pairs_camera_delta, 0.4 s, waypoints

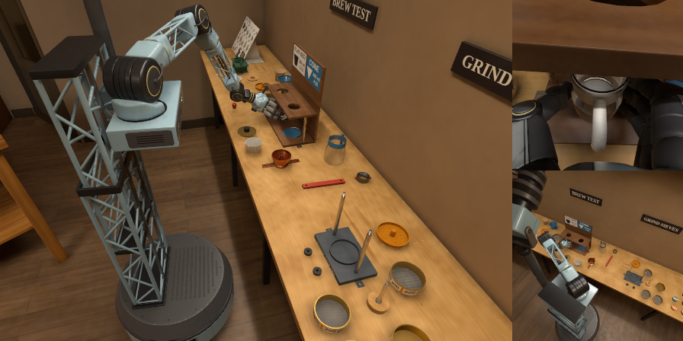R 131 -358 1821, 85 26 47, 24 59 -77, 72, tips 0 -49 175, 30 37 178, 0 46 178, -30 45 178. Base. Camera 1738, 0 -77 -63

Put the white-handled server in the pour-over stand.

position x=+14 y=+1 z=+6 rotation rx=+0.1 ry=-0.2 rz=+0.0 grip=-14 thumb thumb_x=+0 thumb_y=+10 thumb_z=-1 index index_x=+0 index_y=-4 index_z=+0 middle middle_x=+0 middle_y=-7 middle_z=-1 ring ring_x=+0 ring_y=-7 ring_z=-1 | base forward=+0 left=+0 turn_left=+0.0
